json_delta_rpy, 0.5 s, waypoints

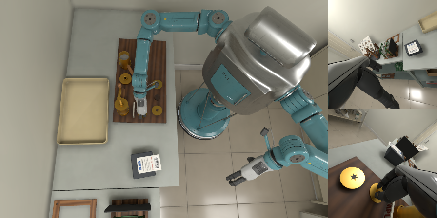R 532 -205 33, 0 0 -100, 64 76 0, 9, tips 15 33 125, 21 57 125, 4 57 126. L 441 279 337, 0 0 -100, -100 0 0, 96, tips 15 12 123, 21 -106 124, 4 -106 125. Base. Camera 725 49 1142, -25 -17 -95, -76 65 9

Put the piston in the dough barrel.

{"right": {"position": {"x": -0.1, "y": -0.3, "z": 14.5}, "grip": 0.00, "thumb": {"thumb_x": 1.3, "thumb_y": 11.6, "thumb_z": -3.6}, "index": {"index_x": -0.7, "index_y": -7.8, "index_z": -2.3}, "middle": {"middle_x": 1.0, "middle_y": -5.0, "middle_z": -3.0}}}
